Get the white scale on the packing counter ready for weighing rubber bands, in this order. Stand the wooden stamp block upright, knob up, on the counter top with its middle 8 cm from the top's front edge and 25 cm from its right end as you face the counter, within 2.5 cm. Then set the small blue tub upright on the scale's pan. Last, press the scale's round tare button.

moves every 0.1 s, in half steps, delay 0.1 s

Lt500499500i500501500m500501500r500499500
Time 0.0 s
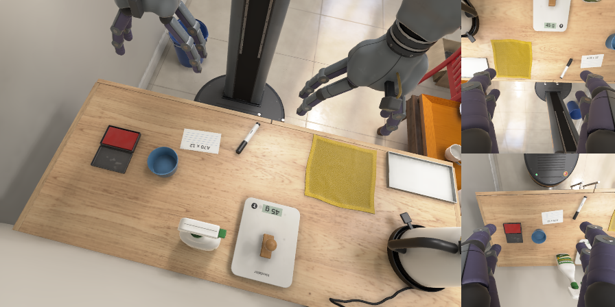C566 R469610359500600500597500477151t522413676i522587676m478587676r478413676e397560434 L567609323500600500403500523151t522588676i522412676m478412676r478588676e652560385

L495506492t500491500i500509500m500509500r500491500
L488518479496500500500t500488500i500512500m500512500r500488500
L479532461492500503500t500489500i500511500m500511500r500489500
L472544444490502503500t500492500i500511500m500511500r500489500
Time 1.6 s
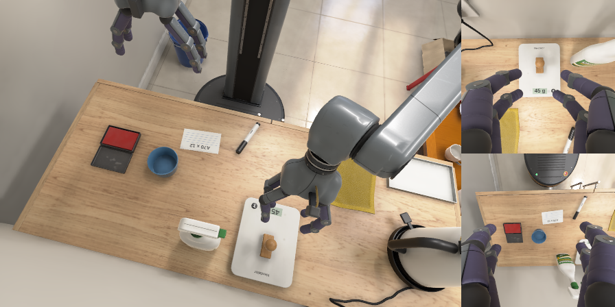C566 R469610358500600500597500477151t522413676i522587676m478587676r478413676e397560434 L543649275490592463404500526068t522549676i522462676m478462676r478538676e631570367

L487546467t500488500
L490538477t500497499i500509498m500509498r500491498
L495530484t500489497i500520495m500520495r500480495
L497522490498500500500t500496499i500504499m500504499r500495499
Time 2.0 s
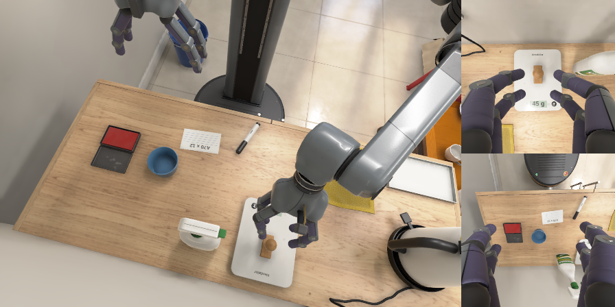C566 R469610358500600500597500477151t522413676i522587676m478587676r478413676e397560434 L540659268489591460404500526046t522537675i522471675m478471674r478529674e625575363

L500512496t500498500i500494501m500494501r500506501
L500504498t500502502
Lt500502501
Li500497501m500497501r500503501
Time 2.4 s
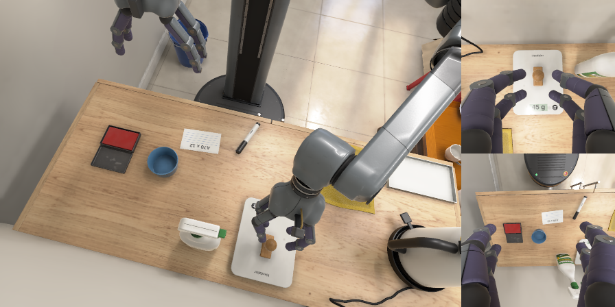C566 R469610359500600500597500477151t522413676i522587676m478587676r478413676e397560434 L540661267489591460404500526048t522534676i522467675m478467675r478533675e624576363

Lt500499500i500500501m500500501r500500501
L498508498t500498500i500502500m500502500r500498500
L497522490t500494499i500508498m500508498r500492498
L497538484t500495500i500505500m500505500r500495500e479508490
L494546480t500495500i500505500m500505500r500495500e473514490
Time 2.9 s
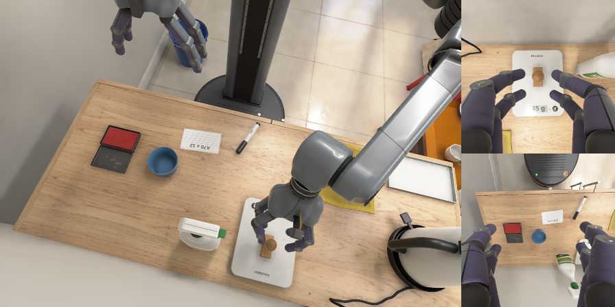C566 R469610359500600500597500477151t522413676i522587676m478587676r478413676e397560434 L540663266489591460404500526045t522532676i522468676m478468676r478532676e623577362

L494544480t500496501i500503501m500503501r500497501
L497540484t500496500i500504500m500504500r500496500
L497526490t500495500i500504500m500504500r500496500
Lt500498500i500502500m500502500r500498500
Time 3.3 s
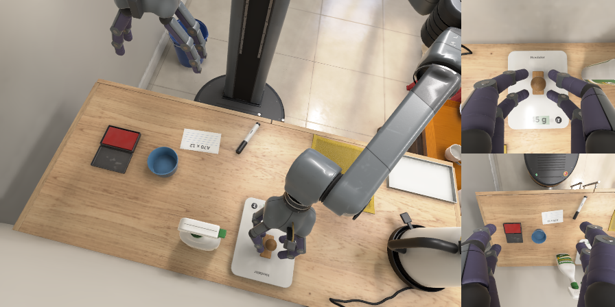C566 R469610358500600500597500477151t522413676i522587676m478587676r478413676e397560434 L538674262489591460404500526032t522526676i522474676m478474676r478526676e617582360

Lt500495499i500506499m500506499r500494499
Lt500498500i500503500m500503500r500497500
Lt500495500i500504500m500504500r500496500
Li500503501m500503501r500497501
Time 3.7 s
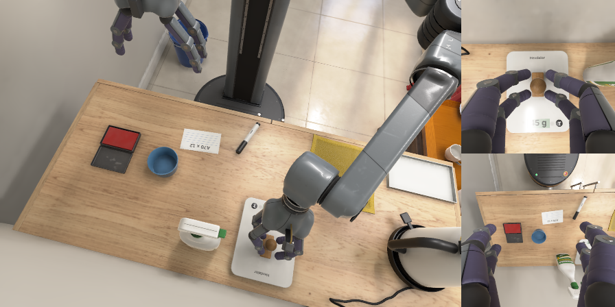C566 R469610359500600500597500477151t522413676i522587676m478587676r478413676e397560434 L538674262489591460404500526024t522522675i522478675m478478675r478522675e617582360

Lt500496500i500504500m500504500r500496500
Lt500495500i500504500m500504500r500496500
Li500505500m500505500r500495500
Lt500496500i500505500m500505500r500495500
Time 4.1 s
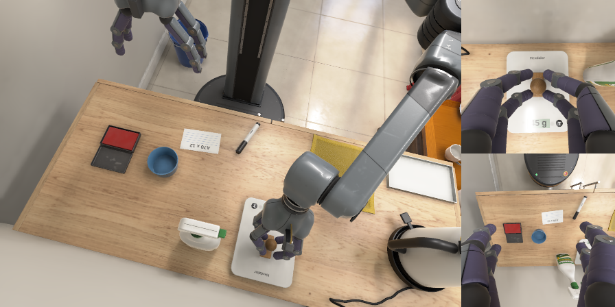C566 R469610359500600500597500477151t522413676i522587676m478587676r478413676e397560434 L538674262489591460404500526014t522516676i522482676m478482676r478518676e617582360

Lt500495500i500505500m500505500r500495500
Li500505500m500505500r500495500
Lt500495500i500505500m500505500r500495500
Lt500495500i500505500m500505500r500495500
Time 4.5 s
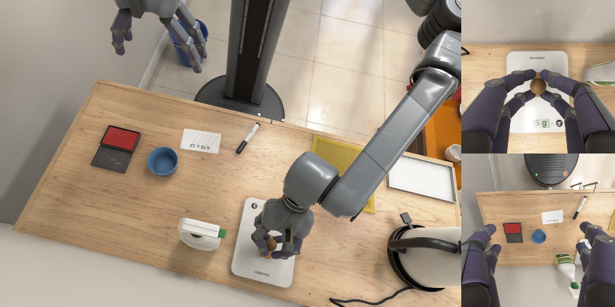C566 R469610359500600500597500477151t522413676i522587676m478587676r478413676e397560434 L538674262489591460404500526005t522511676i522487676m478487676r478513676e617582360

Li500505500m500505500r500495500
Lt500498499i500503499m500503499r500497499
Lt500494497i500510496m500510496r500491496
Lt500489495i500516493m500515493r500485493
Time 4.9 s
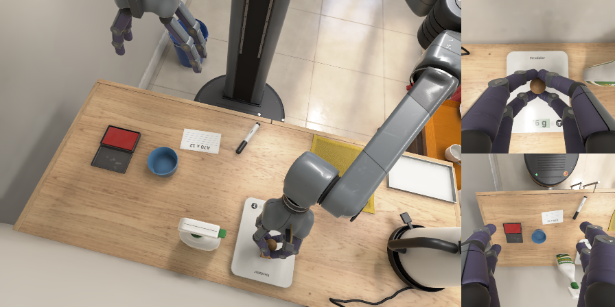C566 R469610359500600500597500477151t522413676i522587676m478587676r478413676e397560434 L538674262489591460404500526000t522508676i522491677m478491676r478509676e617582360

L500488500t500489495i500516492m500516492r500484492
L498468502m500515493r500485493
L494454506
L491452513i500515493
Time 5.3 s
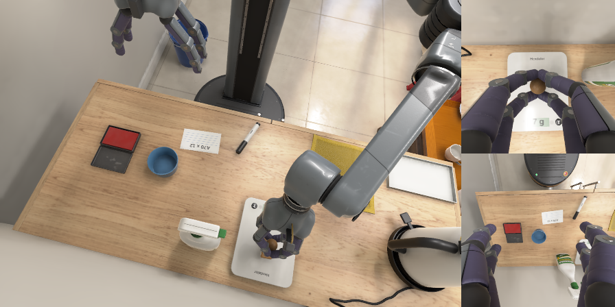C566 R469610358500600500597500477151t522413676i522587676m478587676r478413676e397560434 L538671262489591459404500526000t522507675i522492675m478493675r478507675e618580360

L491464511
hold
hold
hold
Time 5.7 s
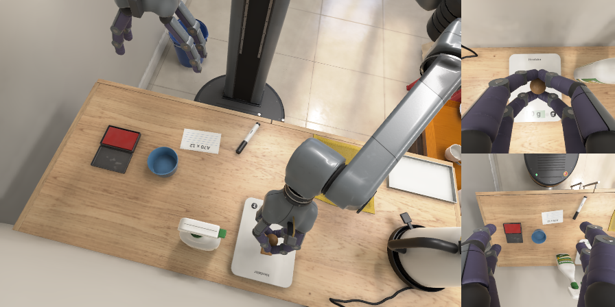C566 R469610359500600500597500477151t522413676i522587676m478587676r478413676e397560434 L537664264489591459404500526000t522507675i522493675m478493675r478507675e619577361

hold
R486486499 L489498519500502500500
R470474496 L477498538
R460466495 L462498559500506500500
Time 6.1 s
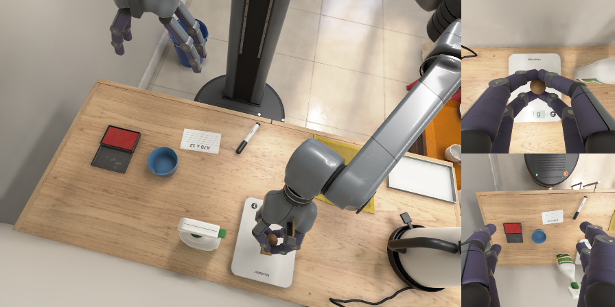C566 R467608358500600500597500477151t522413676i522587676m478587676r478413676e396560436 L535664266488591460404500527000t522507675i522493675m478493675r478507675e620577361

R456462495 L454500576500508500500
R455460493 L448502586500510500500
R455462493 L447500588500512500500
R455462493 L445500588500512500500
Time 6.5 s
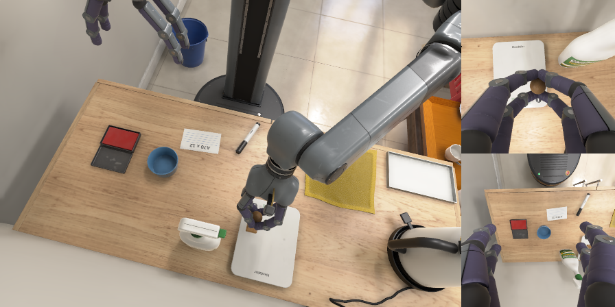C566 R459601357500600500597500477151t522413676i522587676m478587676r478413676e395559438 L526664280486590460405500532000t522507675i522493675m478493675r478507675e621575362

R457460493 L443500589502512500500e490486497
R455460493 L441502589502514500500
R455462493 L440500587500516500500
R455462493 L440502585500516500500
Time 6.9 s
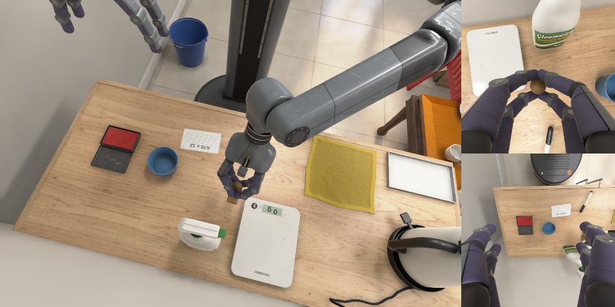C566 R449592355500600500597500477151t522413676i522587676m478587676r478413676e395558441 L514664300482590461409500541000t522507675i522493675m478493675r478507675e620573361

R457462493 L438500583502516500500
R459466493 L436500581502516500500
R465472495 L432500579502516500500e453492488
R480484498 L430502580502516500500e451496488
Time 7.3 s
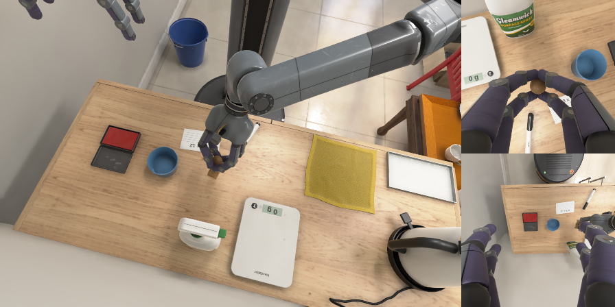C566 R440584354500600500597500477151t522413676i522587676m478587676r478413676e395557442 L500665318478590464414500552000t522507675i522493675m478493675r478507675e614572359

L430500578500516500500e445500488
L430500576500516500500e445498490
L427500572500516500500
L423500570500516500500
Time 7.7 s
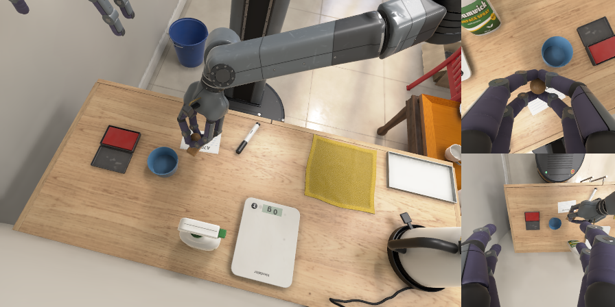C566 R437582353500600500597500477151t522413676i522587676m478587676r478413676e395556442 L484665335474591467421500562000t522507675i522493675m478493675r478507675e602571357

R500498500 L421500570500516502500
L421500570500514502500
L423500568500512500500
L423502568500510500500
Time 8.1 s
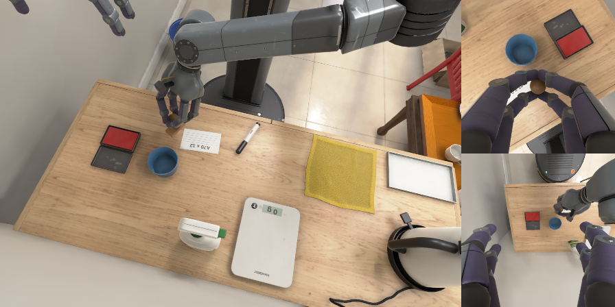C566 R437582353500600500597500477151t522413676i522587676m478587676r478413676e395556442 L467665350470591470429500570000t522507675i522493675m478493675r478507675e587573356

L425508568500508502500
L436520557500508502500
L453532542
L476544522500504500500
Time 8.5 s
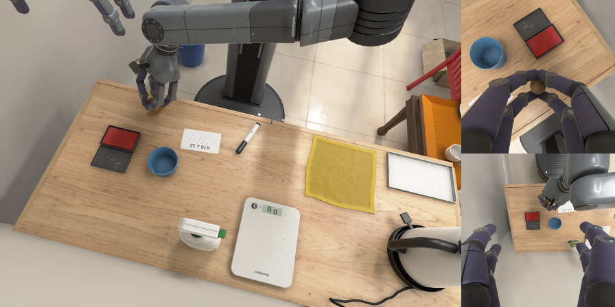C566 R437582353500600500597500477151t522413676i522587676m478587676r478413676e395556442 L450668365468591472434500575000t522507675i522493675m478493675r478507675e567577358

L494550506
L502542500
L502528500
L502514500t500497497i500507496m500506496r500494496
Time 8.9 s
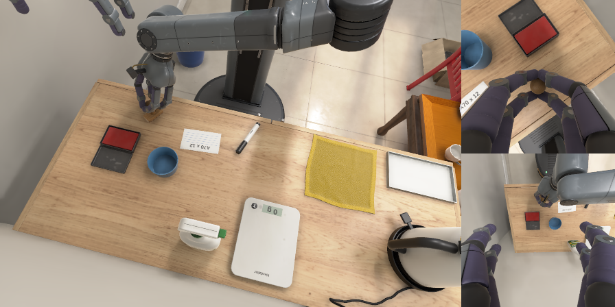C566 R437582353500600500597500477151t522413676i522587676m478587676r478413676e395556442 L448677367468591473435500576000t522507675i522493675m478493675r478507675e565581359

Lt500511500i500492500m500491500r500509500
Lt500519501i500481501m500481501r500519501
L500500500t500519501i500480501m500481501r500519501
Li500485501m500486501r500515501
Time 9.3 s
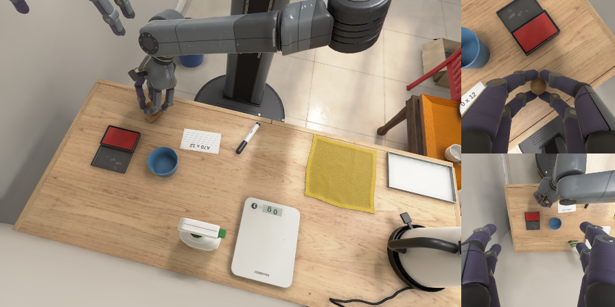C566 R437582353500600500597500477151t522413676i522587676m478587676r478413676e395556442 L448679367468591473435500576010t522516675i522487675m478486675r478514675e565582359

Lr500506500
Li500498500
hold
hold
L504482502t500508500i500491500m500491500r500509500
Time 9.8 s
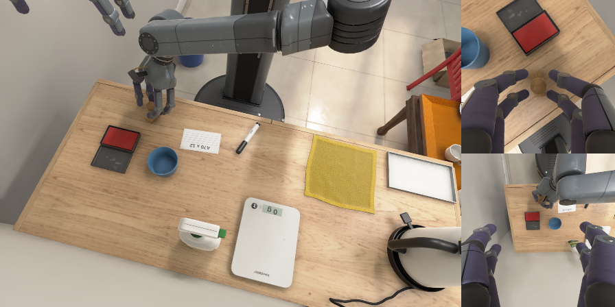C566 R437582353500600500597500477151t522413676i522587676m478587676r478413676e395556442 L448679367468591473435500576036t522528676i522472676m478473676r478527676e565582359

L508460503t500517500i500483500m500483500r500517500
L514444499t500524500i500476500m500476500r500524500
L519442491500498500500t500526500i500473500m500473500r500527500
L525456464500496500500t500519500i500479500m500479500r500521500
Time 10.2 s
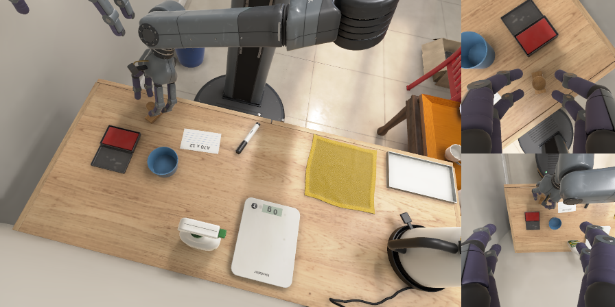C566 R437582353500600500597500477151t522413676i522587676m478587676r478413676e395556442 L449672367468591473435500576066t522543676i522458676m478459676r478541676e568578358

Re500492504 L533476435500492500500e542480493
L538492417500490500500
L541498411500488500500
L539502413500488500500
